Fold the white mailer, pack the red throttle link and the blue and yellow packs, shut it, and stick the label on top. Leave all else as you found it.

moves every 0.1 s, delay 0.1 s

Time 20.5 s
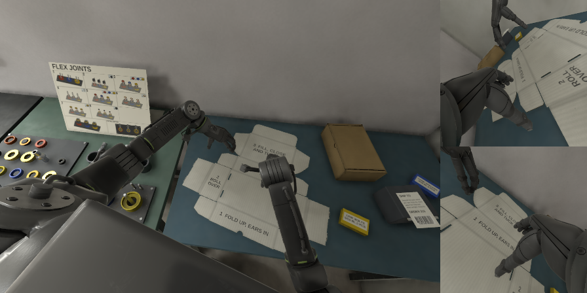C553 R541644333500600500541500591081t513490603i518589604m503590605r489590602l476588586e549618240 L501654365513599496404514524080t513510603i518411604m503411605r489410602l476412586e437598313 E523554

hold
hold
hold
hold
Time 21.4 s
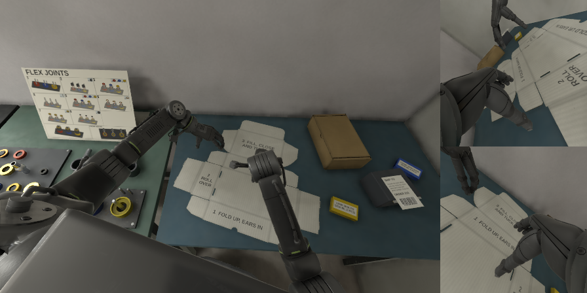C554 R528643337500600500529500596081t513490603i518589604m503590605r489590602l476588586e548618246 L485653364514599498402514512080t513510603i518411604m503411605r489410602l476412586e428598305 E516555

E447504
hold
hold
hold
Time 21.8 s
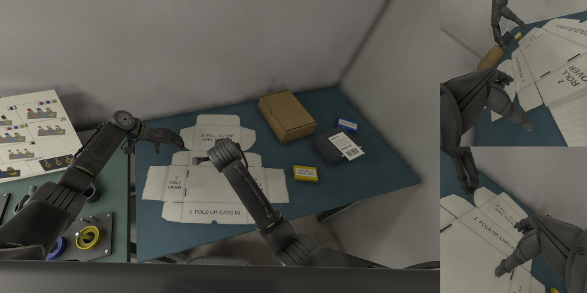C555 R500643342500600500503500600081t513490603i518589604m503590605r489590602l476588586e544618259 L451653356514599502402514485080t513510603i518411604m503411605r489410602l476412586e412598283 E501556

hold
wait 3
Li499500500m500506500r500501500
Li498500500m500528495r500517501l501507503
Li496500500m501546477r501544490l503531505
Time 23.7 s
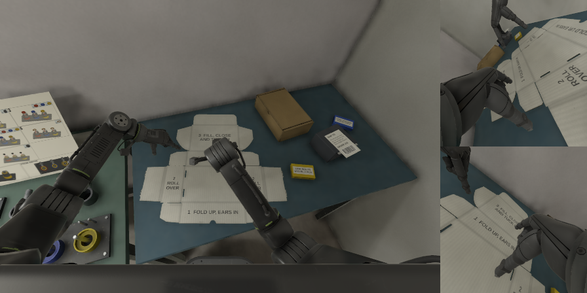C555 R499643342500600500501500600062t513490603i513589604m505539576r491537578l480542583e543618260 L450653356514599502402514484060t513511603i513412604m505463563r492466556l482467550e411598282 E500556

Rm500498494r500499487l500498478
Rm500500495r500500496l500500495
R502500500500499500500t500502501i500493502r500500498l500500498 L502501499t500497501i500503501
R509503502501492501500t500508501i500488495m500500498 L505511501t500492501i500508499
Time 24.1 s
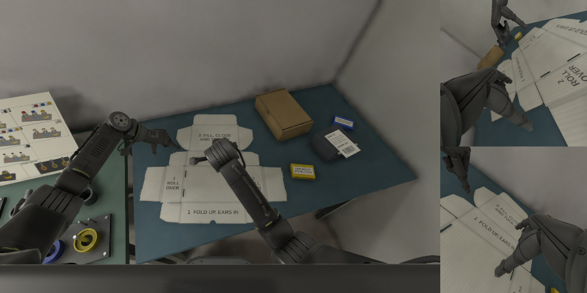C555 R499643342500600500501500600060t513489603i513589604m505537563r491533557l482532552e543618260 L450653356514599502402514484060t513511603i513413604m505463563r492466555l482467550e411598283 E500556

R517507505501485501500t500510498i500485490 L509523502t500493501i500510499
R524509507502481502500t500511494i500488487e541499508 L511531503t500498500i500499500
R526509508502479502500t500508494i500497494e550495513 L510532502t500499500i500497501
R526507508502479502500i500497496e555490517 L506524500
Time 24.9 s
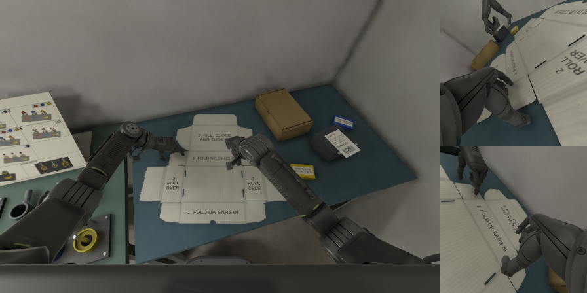C555 R513648347497600503457496590033t513507594i513568591m505536563r491534555l482533550e570614266 L453666357514599502402514484047t513502603i513421604m505463563r492466555l482467550e420600287 E500556

R526505509501479502500t500503498 L501502499t501478498i501520500r500500497l501500498
R525506509501479502500t500503500i500497500m500500499l500500499 Lt502474496i502523497m500500497l501500498
R525506508502479502500t500501499i500499500m500500499 L501501499t501485497i501514497r500500498l501499498
R525507508502479502500t500502500i500497500 Lt501491498i501509498m500500497r500500498l501500498
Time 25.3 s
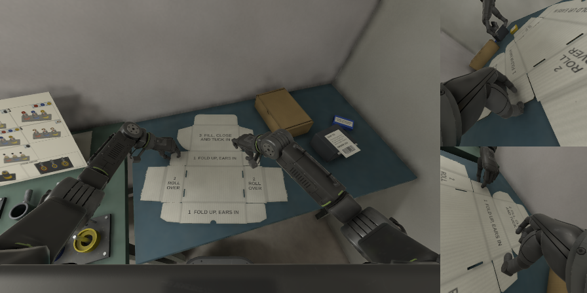C555 R522650350494600503435493576029t513510592i513566591m505536562r491534555l482533550e582608270 L453667357514599502402514484008t514476601i515447604m505463559r492467553l483467548e420600287 E500556

R525508508502479502500t500501499i500501500m500500501l501500500 L500500498t499495499i500504499l500500499
R524510507502479502500 L500501498t500501498i500497498m500501500
R522512507502479502500 L500504499t499510495i499487494m500501503r500500502l500500501
R519515507502479502500i500501500 L500508499t499517492i499482491m500501504r500500502l500500503
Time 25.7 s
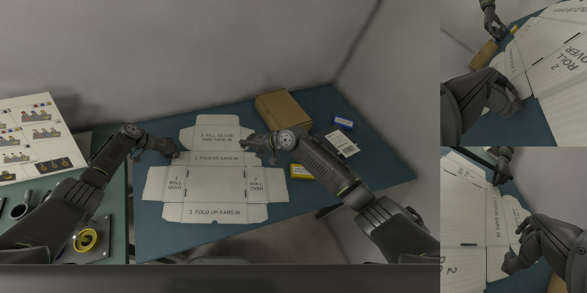C555 R531654353491600504418490556027t513511591i513567591m505536563r491534555l482533550e588602274 L453668357514599502402514484002t514471599i515450601m505464557r492467551l482467546e421600287 E500556

R516518506502478502500 L500511499t498515494i498485492m500500504
R511521503502478502500 L500508499t499510496m500499503r500500502
R507522502502478502500 Lt499508499i499497498l500500501
R504524501502483501500 Lt500508499l500500501
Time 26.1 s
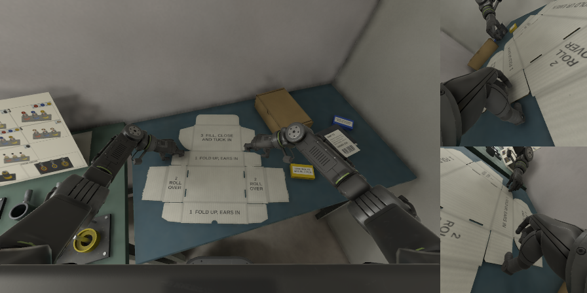C555 R536661355487599503406487532028t513511591i513567591m505536563r491534555l482533550e585600280 L453670358514599502402514484024t513484591i513433592m505464562r492467554l482467549e422599289 E500556

R501525501501489500500 Lt498507499r500500501
R500522500 Lt499507499
R499518499 Lt499507499
R499510499 Lt500507499
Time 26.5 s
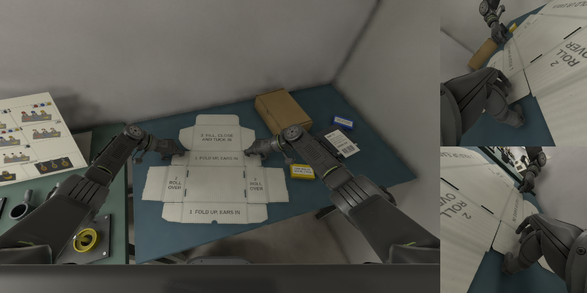C555 R537669356486599502403485519028t513512591i513567591m505536563r491534555l482533550e577600286 L453670358513599502402513484026t512487590i513433592m505463562r492467555l482467550e423599289 E500556

R499508498 Lt501507499
Rt500498500
Lt502506499
Rt500497501 Lt502505499
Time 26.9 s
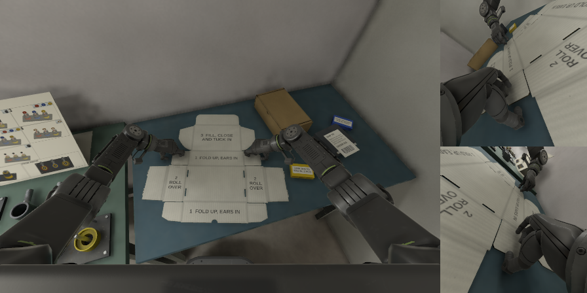C555 R537670357487599503403487519026t513513590i513567591m505536563r491534555l482533550e576600288 L453670358513599502402513484029t511489591i513433592m505463562r492467555l482467550e423599291 E500556

R498506498 Lt503505499
R498501498t500496501 L498499499
R499494498 L498494499
R499486498 L498485499
R501481498 L501480498t501501499
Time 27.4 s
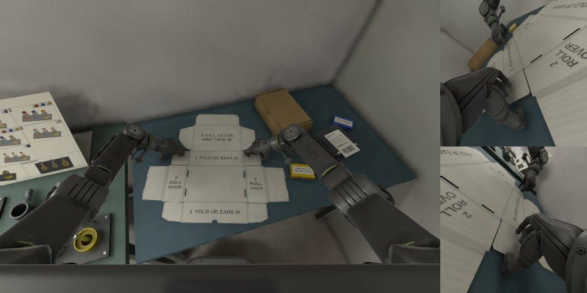C555 R537669356487599502403487519029t513511591i513567591m505536563r491534555l482533550e577600287 L453670358513599502402513484032t513492591i513433592m505463562r492467555l482467550e422599289 E500556

R505491497t500501500 L505489498501501500500t500497499
R510506496 L510505498500502500500t499496499
R508515497500501500500 L509514501
R504515499 L505514501
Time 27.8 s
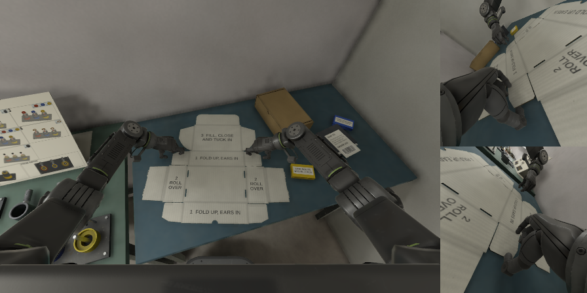C555 R539666356486599502403486519029t513510591i513567591m505536563r491534555l482533550e580600285 L454666358513599502402513485030t514490591i513433592m505463562r492467555l482467550e421600287 E500556

R501509499 L501508500
hold
L500500498501500500500
hold
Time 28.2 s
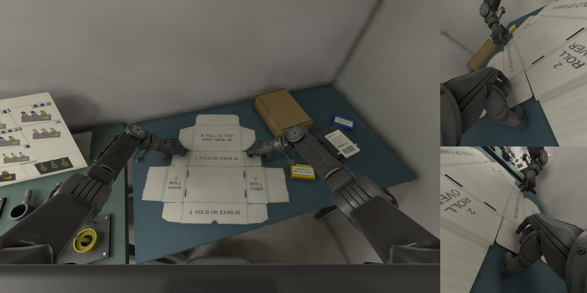C555 R540670355487599503403486520028t513511591i513567591m505536563r491534555l482533550e578600285 L455670358513599502402514486028t513489590i513433592m505463562r492467555l482467550e424599289 E500556

Rt501500500
R499501499 L501500499
R495500499 L505500499
R490500499 L510499499t500501500
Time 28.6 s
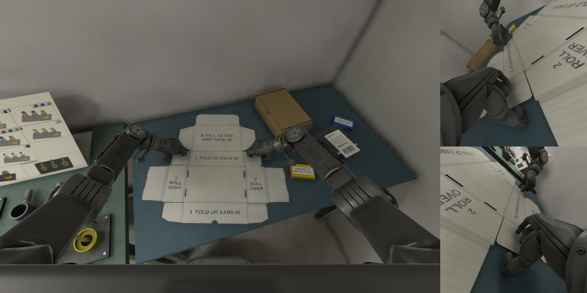C555 R540670355487599503403487520028t513511591i513567591m505536563r491534555l482533550e578600285 L456670358513599502402514486028t513489590i513433592m505463562r492467555l482467550e424599290 E500556

R490499499 L510499499
R494498499 L506498499
R496494499t501501499 L504494499
R496489499 L503489499
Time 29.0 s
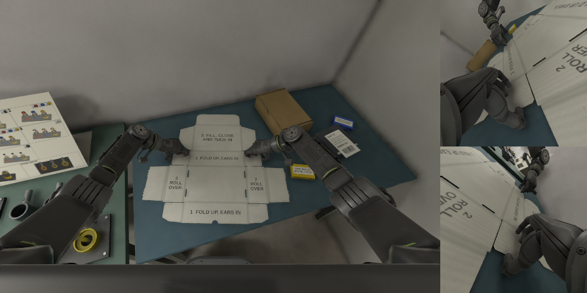C555 R537670355487599502403487520030t513509591i513567591m505536563r491534555l482533550e577600285 L458670358513599502402513486030t513491591i513433592m505463562r492467555l482467550e425600289 E500556

R495484499 L505483498t501498500
R493481498t500503499 L507480498t501497499
R488477498 L511477498t501496499
R484475498500500501500e507496501 L516475498t501495498
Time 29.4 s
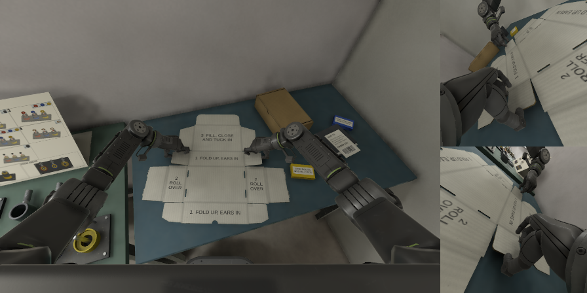C555 R536664355487599503403487520030t513509591i513567591m505536563r491534555l482533550e580600284 L459664358513599502402513486032t513492592i513433592m505463562r492467555l482467550e422600287 E500556

R477476499t501504498e504496503 L522476499t501494498
R473479499t500502499i500497500 L527479499t501498499i501503500
R469486499t500501500i500495500 L531486499t501500500i501505500
R468493499t501500500 L531493498t501499500i500501500
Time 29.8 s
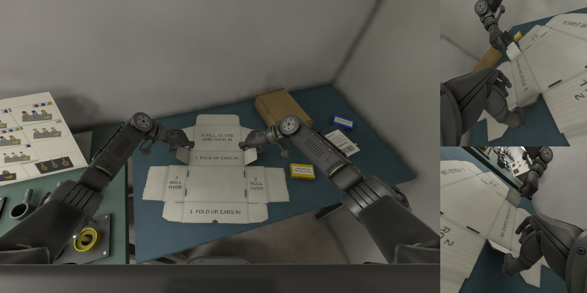C555 R529655356487599503403487520029t512510591i513566591m505536563r491534555l482533550e582598286 L466655358512599503402513486029t512490591i513434592m505463562r492467555l482467550e420600287 E500556

R470501499t501506499i500496499m500500499r500500499 L529501498t501493499i500504499m500500499r500499500l500500499
R474508499t502513498i501491497m500500497r500500497l500500498 L525508499t501492499i500505498m500500497r500499498l500500498
R479514499t503517496i503486494 L520513499t502493499i501506498r500500498
R484516500t502513497i502487495m500500497l501500498 L516516500t502496500i501505499m500500497r500500498l500500498
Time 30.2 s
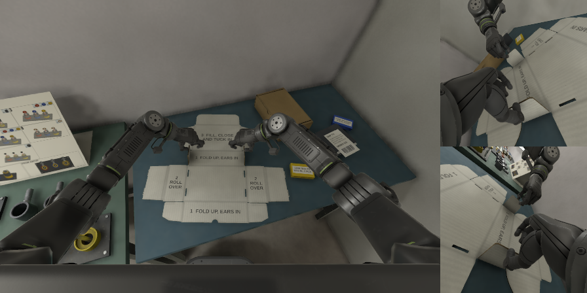C555 R520654357487599503403487520012t513522588i515557589m505537561r491534554l482533549e578599288 L476653358513599503402513486016t513480589i514440590m505463561r492466554l482467549e423601288 E500556

R486515499t502510498i502489497m500500497r500500498l501500498 L513517499t501498500i501505499m500500497r500500498l500500498
R486513498t501504500i500497501r500500498 L514513498t501497500r500500498
R486518496t501501501i500500503m500500497r500500498l500500498 L514518496i500502501r499499498
R487524497t500491504i498509506m500500502r500500502l500500502 L514523496t500499501i500502501m500500501r499499500
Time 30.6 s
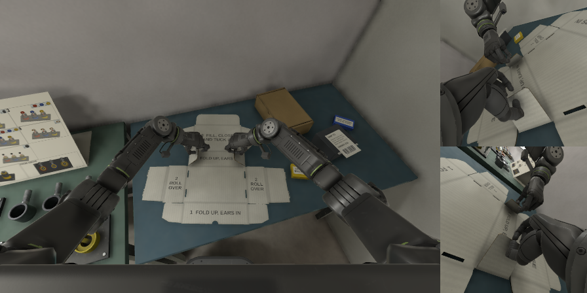C555 R514659355486599502403486520000t515533586i516546586m505536557r492534551l483533546e574600287 L481659356513599502402514486010t514477589i515445589m505463557r492466551l482467546e428603287 E500556

R490524498i497511506 L511524498t500498501i500502501r500500501l501500501
R493518500i498510504m500500505 L507518500t500497500i500503500l501500500
R499500500t499496501i499503500m500500504r500500502l500500502 L501500500t500501501i499498501m500500504r500501504l500500503
R505482499t499495501i500501499 L495482499t500505501i499495501m500501503
